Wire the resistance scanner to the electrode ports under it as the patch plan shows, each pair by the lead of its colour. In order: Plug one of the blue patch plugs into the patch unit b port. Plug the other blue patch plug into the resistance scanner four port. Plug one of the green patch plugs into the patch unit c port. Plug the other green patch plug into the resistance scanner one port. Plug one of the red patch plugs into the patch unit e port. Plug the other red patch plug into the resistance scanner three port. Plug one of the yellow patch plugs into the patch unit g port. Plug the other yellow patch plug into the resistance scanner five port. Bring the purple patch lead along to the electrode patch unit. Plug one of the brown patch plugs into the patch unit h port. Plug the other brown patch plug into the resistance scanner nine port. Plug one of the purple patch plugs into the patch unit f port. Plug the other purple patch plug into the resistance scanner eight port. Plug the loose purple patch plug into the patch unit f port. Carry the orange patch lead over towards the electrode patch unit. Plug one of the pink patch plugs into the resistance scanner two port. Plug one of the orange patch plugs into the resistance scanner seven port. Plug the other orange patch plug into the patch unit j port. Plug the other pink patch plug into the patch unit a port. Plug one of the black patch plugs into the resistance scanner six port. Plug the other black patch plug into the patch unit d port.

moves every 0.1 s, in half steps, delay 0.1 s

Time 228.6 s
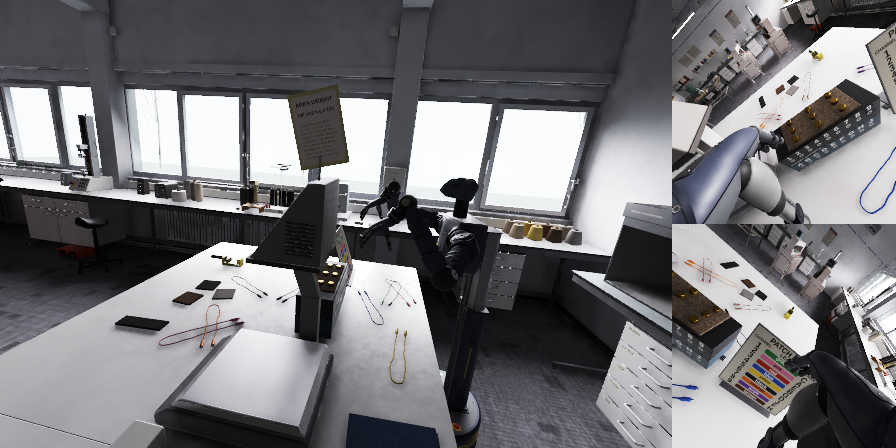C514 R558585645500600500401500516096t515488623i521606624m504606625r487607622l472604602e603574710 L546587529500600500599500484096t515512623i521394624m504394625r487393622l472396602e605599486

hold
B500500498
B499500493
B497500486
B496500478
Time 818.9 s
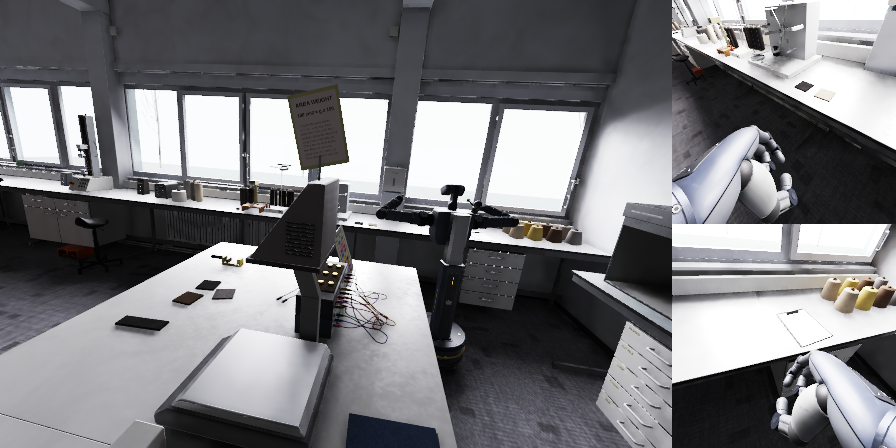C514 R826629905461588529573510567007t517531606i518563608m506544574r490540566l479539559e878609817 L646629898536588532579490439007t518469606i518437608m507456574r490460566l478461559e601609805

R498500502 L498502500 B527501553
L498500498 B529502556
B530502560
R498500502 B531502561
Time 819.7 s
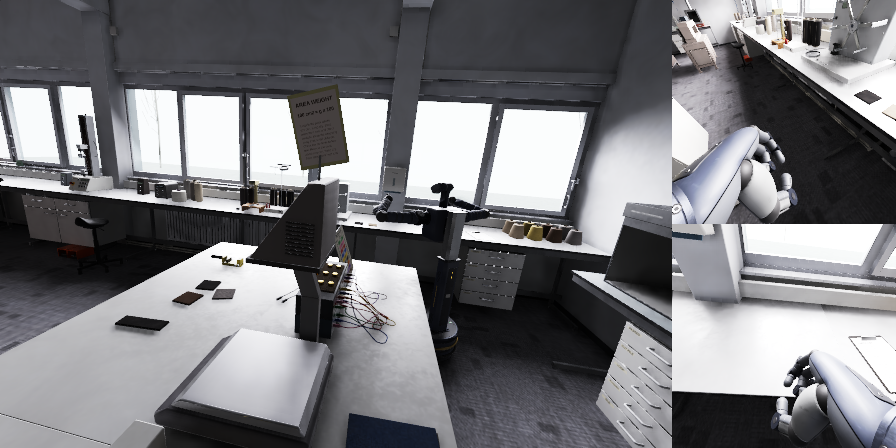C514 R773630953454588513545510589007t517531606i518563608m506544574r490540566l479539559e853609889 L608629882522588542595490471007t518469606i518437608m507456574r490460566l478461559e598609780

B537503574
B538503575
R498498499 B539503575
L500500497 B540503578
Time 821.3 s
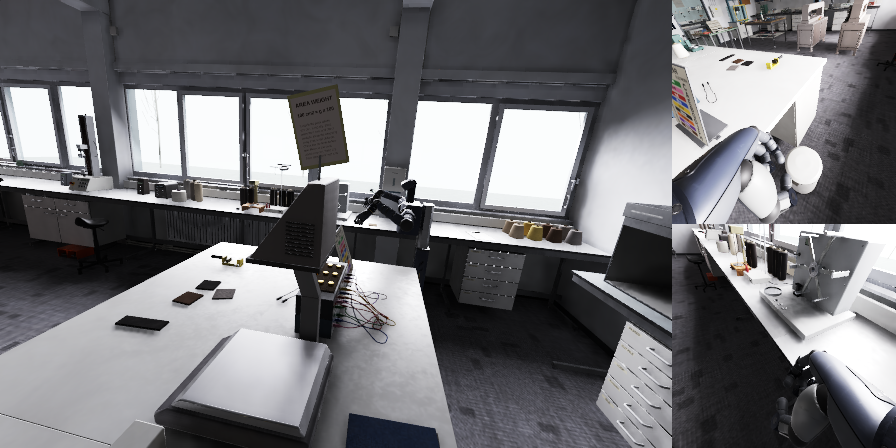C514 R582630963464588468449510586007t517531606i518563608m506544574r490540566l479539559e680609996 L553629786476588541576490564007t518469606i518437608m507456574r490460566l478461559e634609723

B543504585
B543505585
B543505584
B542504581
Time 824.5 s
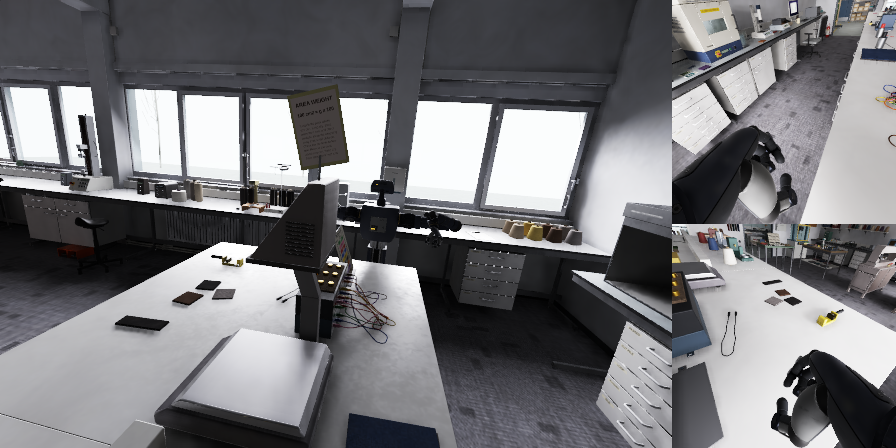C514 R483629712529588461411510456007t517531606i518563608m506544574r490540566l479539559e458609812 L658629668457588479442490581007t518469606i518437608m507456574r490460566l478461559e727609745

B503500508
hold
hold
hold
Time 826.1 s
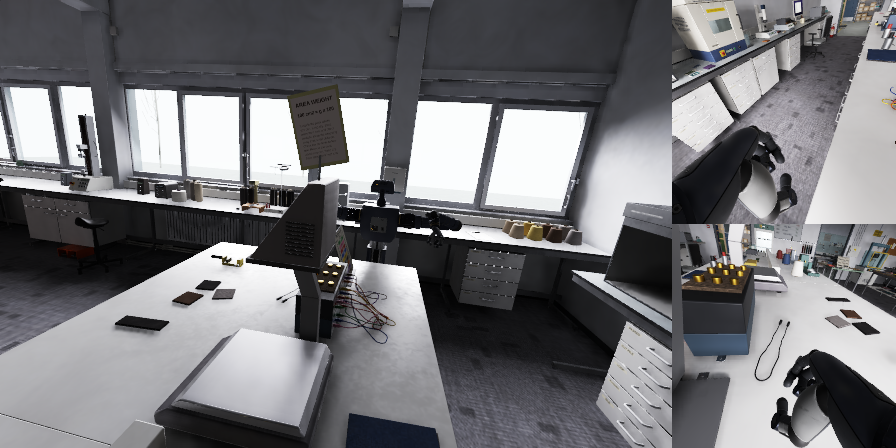C514 R476656659539588473442501419007t517531606i518563608m506544574r490540566l479539559e461600771 L661629668457588478440490579007t518469606i518437608m507456574r490460566l478461559e728609746

R488570437496474501500
R491556459496480501500
R496530480498490500500
hold
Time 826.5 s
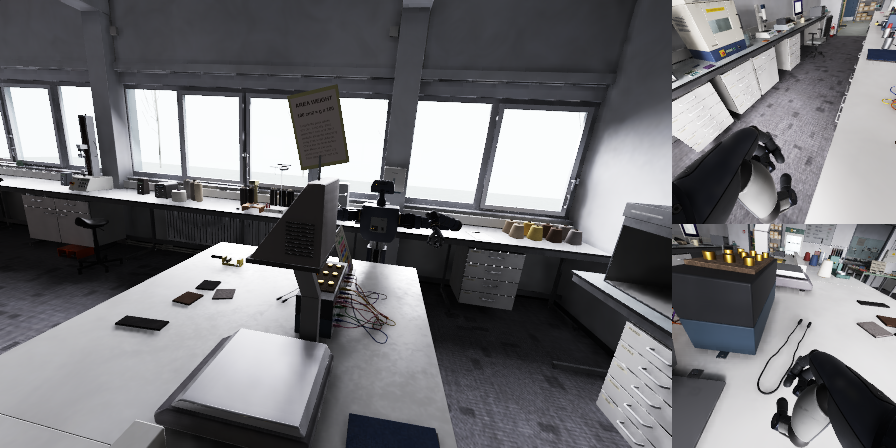C514 R474671645543588481459500409007t517531606i518563608m506544574r490540566l479539559e467611755 L660629668457588479440490579007t518469606i518437608m507456574r490460566l478461559e728609746

hold
R500500500
hold
R503506495502498500500t500495500i500504499
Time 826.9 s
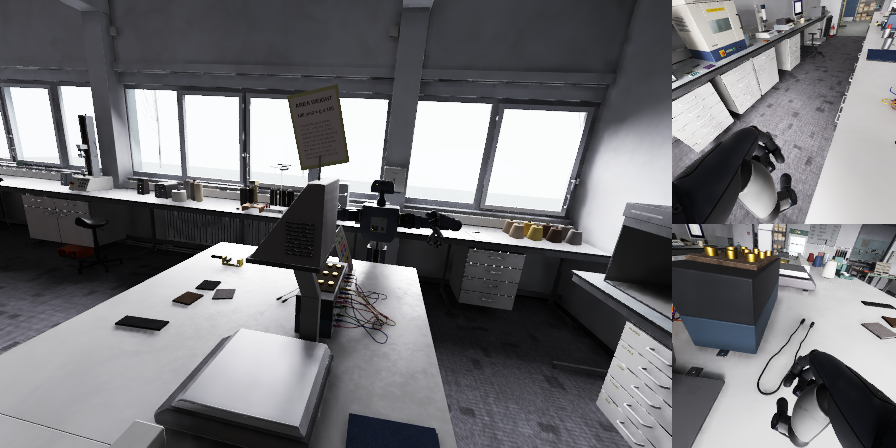C514 R474672645543588481460500409007t517531606i518563608m506544574r490540566l479539559e468613754 L661629668457588478440490579007t518469606i518437608m507456574r490460566l478461559e728609746

R517526478509498496500
R530546460515500495500
R524552470512500497500
R508542488506500499500
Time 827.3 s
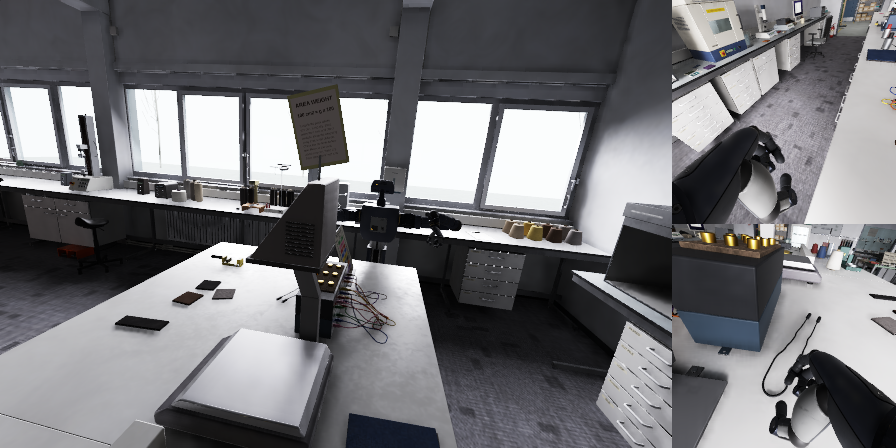C514 R477678641546588487460507408013t517527606i518567607m506544574r490540566l479539559e472616747 L660629668457588478440490579007t518469606i518437608m507456574r490460566l478461559e728609746

R498528500
R497518505
R500512502
R502506498
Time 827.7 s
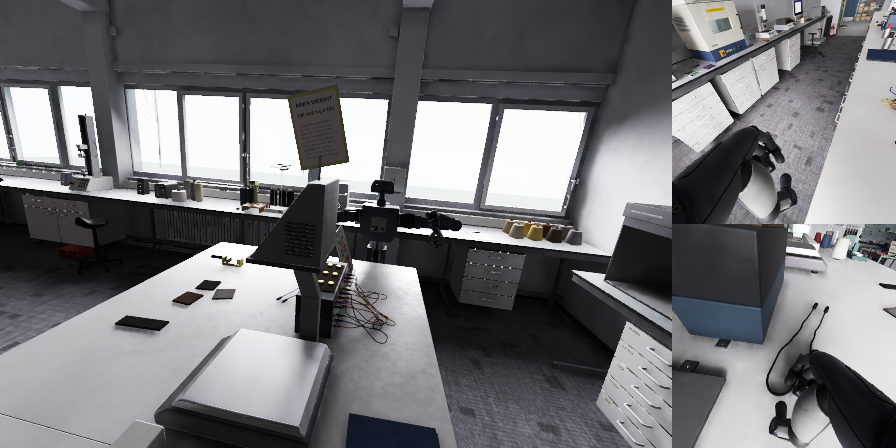C514 R478685639547588489461509409014t518527606i518567607m506544574r490540566l479539559e475620744 L660629668457588478440490579007t518469606i518437608m507456574r490460566l478461559e728609746

R502504498i499501501
hold
R500504502500500500500
hold
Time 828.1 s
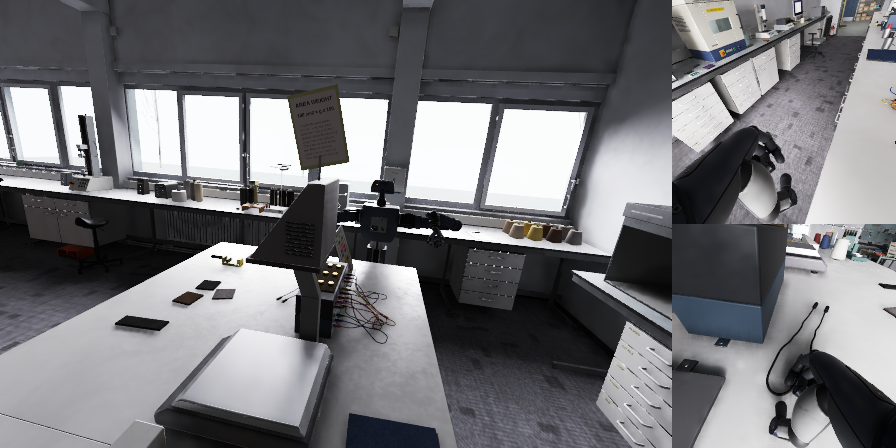C514 R478685639546588488460509409014t518527606i517567607m506544574r490540566l479539559e475621744 L661629668457588479440490579007t518469606i518437608m507456574r490460566l478461559e728609746

R500504500i499501502
R500504502
R500504508i499502502
R498506517
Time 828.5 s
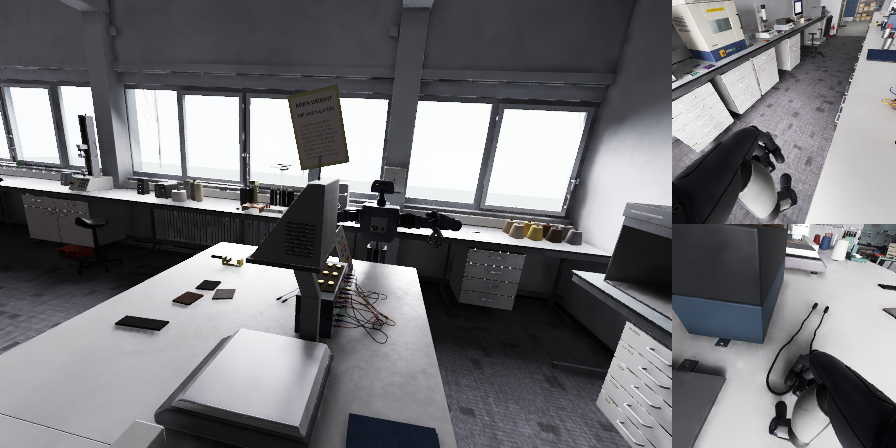C514 R478685639546588488460508409014t518527606i517567608m506544574r490540566l479539559e475620744 L661629668457588479440490579007t518469606i518437608m507456574r490460566l478461559e728609746

R494506528
R491506541
R488506554e468478548
R486506565502502500500e464480557
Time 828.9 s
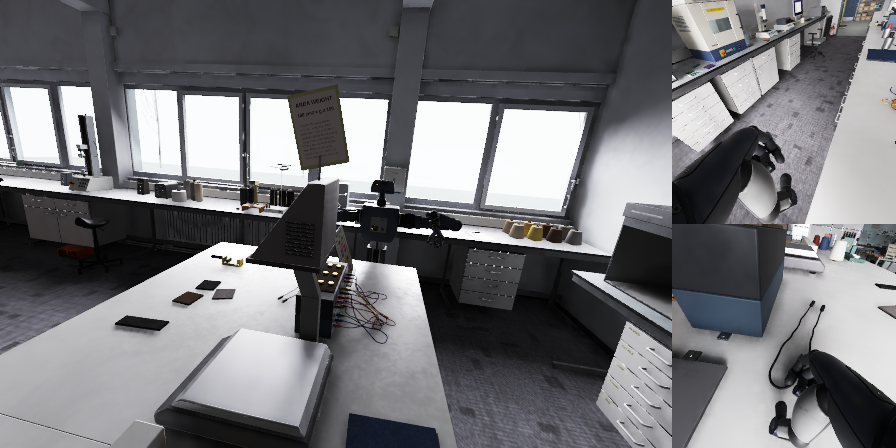C514 R477685645546588488460508409015t518527606i517569608m506544574r490540566l479539559e471619749 L661629668457588479440490579007t518469606i518437608m507456574r490460566l478461559e728609746

R485506571e465480561
R486506573502502498500i500499500e468484565
R486506573502502498500
R486506573502502500500
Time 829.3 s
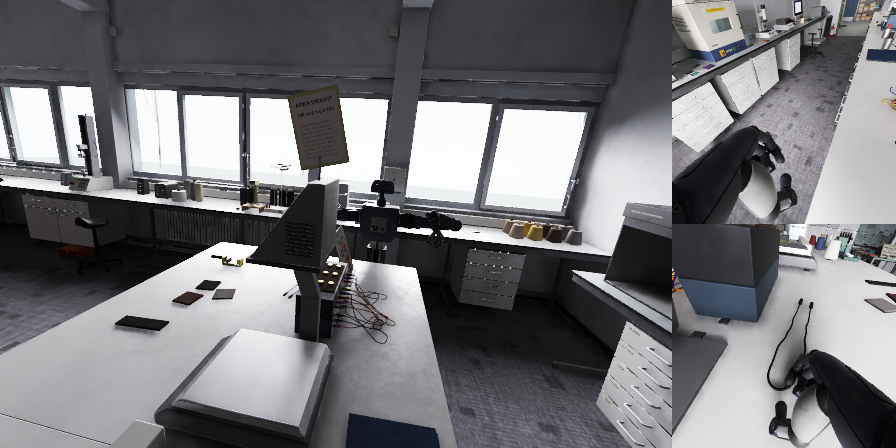C514 R474685660546588487459508409015t517526606i517568608m506544574r490540566l479539559e464614762 L661629668457588479440490579007t518469606i518437608m507456574r490460566l478461559e728609746

R486506573502502500500i500499500
R488506573
R488506573502502500500
R486506573
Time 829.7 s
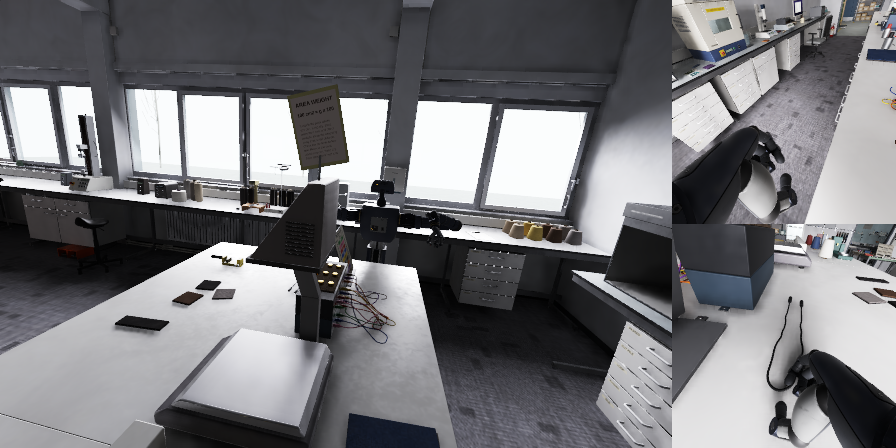C514 R471685675545588486458507410014t517526606i517567608m506544574r490540566l479539559e459613777 L661629668457588479440490579007t518469606i518437608m507456574r490460566l478461559e728609746

R486506573503502497500
R488506573503502497500
R488506573502502500500i499500500
R486506573502502500500
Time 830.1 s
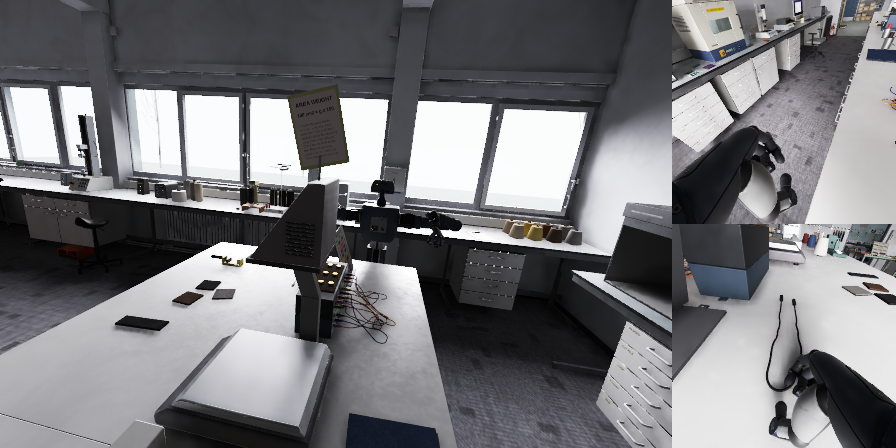C514 R469685690545588486456508410014t517526606i518567608m506544574r490540566l479539559e457613792 L661629668457588479440490579007t518469606i518437608m507456574r490460566l478461559e728609746

R486506573
R486506573502502498500
R488506573
R488506573502502500500
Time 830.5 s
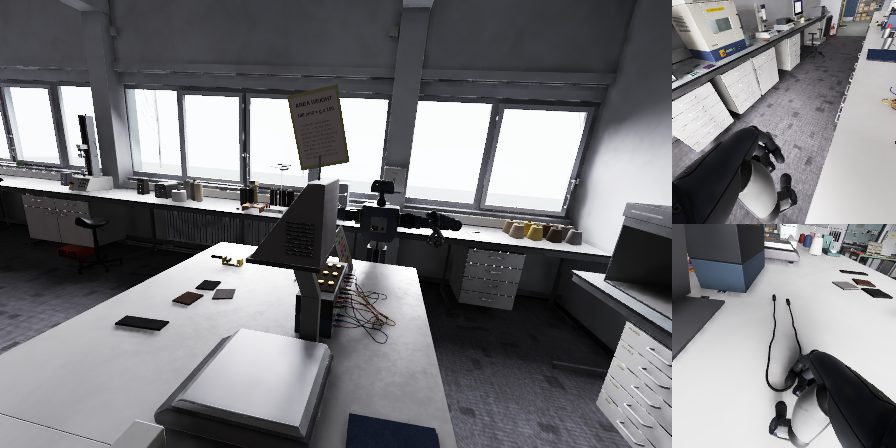C514 R466685705545588484455508411014t517527606i517567607m506544574r490540566l479539559e458614807 L661629668457588479440490579007t518469606i518437608m507456574r490460566l478461559e728609746

R488506573502502500500e520510571
R486506573e522514571
R486504573503502497500i499500501
R488506573503504497500
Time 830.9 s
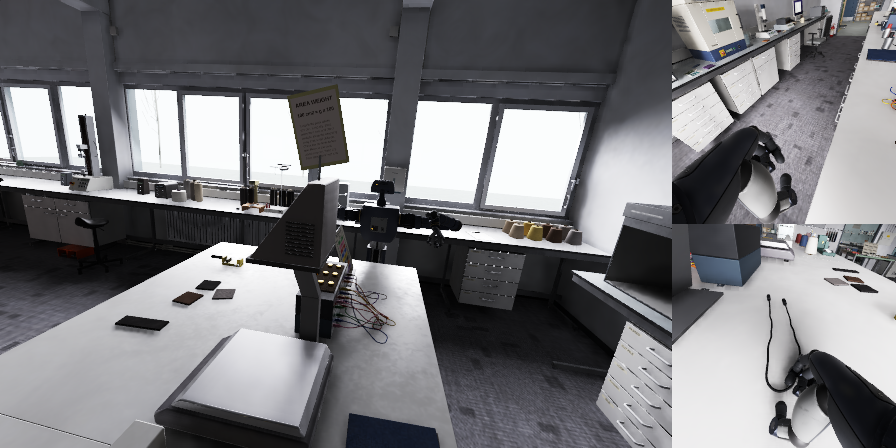C514 R463685719545588484454508412014t517527606i517567607m506544574r490540566l479539559e461616823 L661629668457588479440490579007t518469606i518437608m507456574r490460566l478461559e728609746

R488506573
R489506570502502500500
R489506560
R491506543e523512536
